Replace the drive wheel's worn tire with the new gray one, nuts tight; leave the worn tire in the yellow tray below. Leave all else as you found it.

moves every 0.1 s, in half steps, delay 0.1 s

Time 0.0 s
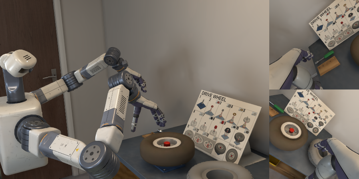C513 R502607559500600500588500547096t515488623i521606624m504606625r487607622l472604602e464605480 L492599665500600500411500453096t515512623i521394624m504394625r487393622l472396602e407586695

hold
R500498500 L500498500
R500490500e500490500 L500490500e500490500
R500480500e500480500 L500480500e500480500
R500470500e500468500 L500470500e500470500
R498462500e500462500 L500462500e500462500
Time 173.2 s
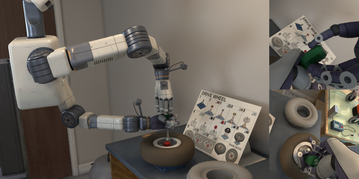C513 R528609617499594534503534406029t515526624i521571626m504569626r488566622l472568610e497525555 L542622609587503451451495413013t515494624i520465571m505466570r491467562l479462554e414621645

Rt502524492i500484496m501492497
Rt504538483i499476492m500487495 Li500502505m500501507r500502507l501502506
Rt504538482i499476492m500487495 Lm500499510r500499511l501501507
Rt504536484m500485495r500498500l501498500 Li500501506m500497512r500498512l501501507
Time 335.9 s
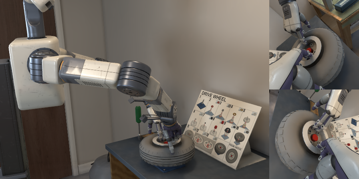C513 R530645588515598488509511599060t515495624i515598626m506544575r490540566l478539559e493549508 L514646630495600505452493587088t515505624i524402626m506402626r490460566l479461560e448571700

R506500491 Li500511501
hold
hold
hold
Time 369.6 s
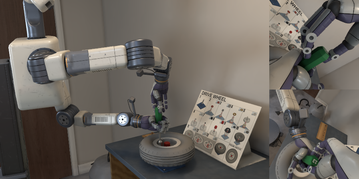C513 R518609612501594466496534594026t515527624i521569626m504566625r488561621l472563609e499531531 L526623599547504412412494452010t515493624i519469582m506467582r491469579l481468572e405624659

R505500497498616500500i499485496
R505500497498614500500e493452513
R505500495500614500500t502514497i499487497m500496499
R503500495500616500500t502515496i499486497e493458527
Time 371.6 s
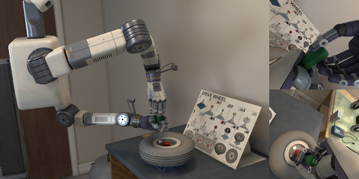C513 R518609611493594533518534408026t515526624i522569626m504566625r488561621l472563609e497519548 L526623599547504412412494452010t515493624i519469582m506467582r491469579l481468572e405624659

R500500500500496500500t499500500i500501500m500501500
R500500500500482500500t500498500i500502500m500503500r500503500l500503500
R501500502502460500500t500496500i500504500m500505500r500505500l500505500
R503500503502430500500t500494500i500505500m500507500r500511500l500511500
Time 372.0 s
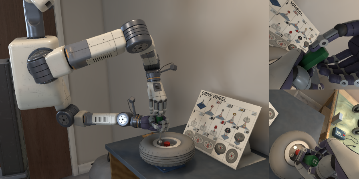C513 R518609611489594532531534411032t515524624i521572626m504569625r488564621l472566609e497519547 L525623599547504412412494452010t515493624i519469582m506467582r491469579l481468572e405624659

R506500501500402500500r500510500l500511500e500494477
R505500503500386500500i500501500r500507500l500507500
R503500505500382500500t500499500i500499500e500496467
R501500504500382500500
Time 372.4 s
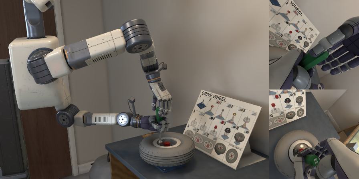C513 R519609611470594516582534455040t515519625i521575626m504574625r488574621l472576609e497519541 L526623599547504412412494453010t515493624i519469582m506467582r491469579l481468572e405624659

R500500506500380500500t500501500e501506465
R500500506500378500500
R499500506500380500500e501514465
R497500505500382500500
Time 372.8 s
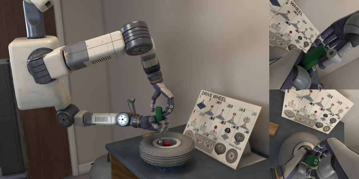C513 R518609612467594488588535531039t515520624i521574626m504574625r488574621l472576609e497521534 L526623599547504412412494452010t515493624i519469582m506467582r491469579l481468572e405624659

R497500503500384500500
R495500503502384500500e504532476
R496500501502386500500
R496500501500386500500
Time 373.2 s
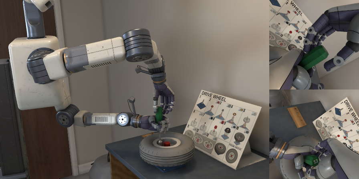C513 R518609612485594469539534585039t515520624i521574626m504574625r488574621l472576609e498527530 L526623599547504412412494452010t515493624i519469582m506467582r491469579l481468572e405624659

R494502500500382500500e505538503
R494502500500380500500
R494500499500380500500
R495500497500380500500e504528524
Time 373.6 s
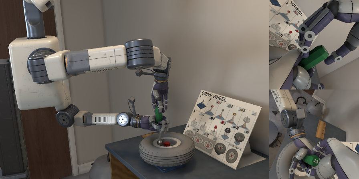C513 R518609611513594468464535587039t515520624i521574626m504574625r488574621l472576609e499535532 L526623599547504412412494452010t515493624i519469582m506467582r491469579l481468572e405624659

R497500495500378500500
R497500495500378500500
R497502495500378500500e502510533
R499500496500378500500
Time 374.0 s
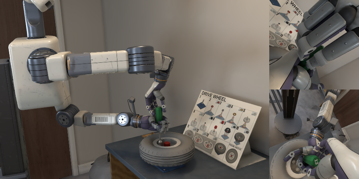C513 R518609611532594489411534531039t515520624i521574626m504574625r488574621l472576609e500539538 L526623599547504412412494452010t515493624i519469582m506467582r491469579l481468572e405624659

R501500494500380500500
R501500494500380500500e500496525
R503500495500380500500
R503500495498380500500
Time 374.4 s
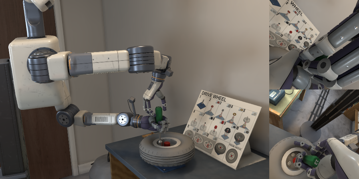C513 R518609611530594517417535456039t515520624i521574626m504574625r488574621l472576609e500538543 L526623599547504412412494452010t515493624i519469582m506467582r491469579l481468572e405623659

R503500495498380500500e499486510
R503500497500402500500
R502498499500444502500
hold
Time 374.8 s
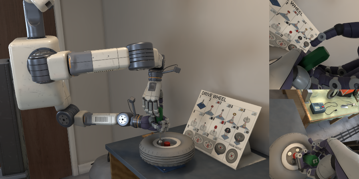C513 R518609611514594531462534414039t515520625i521574626m504574625r488574621l472576609e500537544 L525623599547504412412494452010t515493624i519469582m506467582r491469579l481468572e405624659

hold
hold
R500502502500504500500t500503500i500496500m500498500r500498500l500498500
R500500502500512498500t500505500i500493500m500495500r500495500l500495500
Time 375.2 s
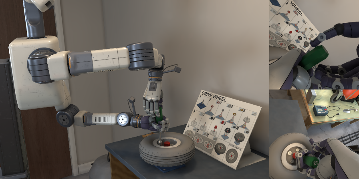C513 R518609611513594531462534414038t515521625i521573626m504574625r488574621l472576609e500537544 L526623599547504412412494452010t515493624i519469582m506467582r491469579l481468572e405624659

R498500501500528498500t500505500i500493499
R498500501500550500500t500505500i500494499m500495500r500495500l501495500
R498500501500580500500t500499500i499498500m500495500r500496500l501495500e500504500
R497500503500604500500t501509498i499495499m500498499r500494500l500494500
